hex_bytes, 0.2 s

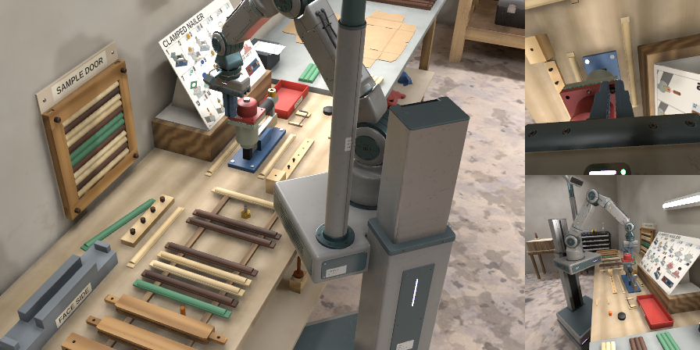R -98 989 1650, 0 100 0, -86 0 50, 7. Base. Camera 1179, 0 59 81, 100 1 0

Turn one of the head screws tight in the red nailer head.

8008167F77FF803D1DFFC800800800
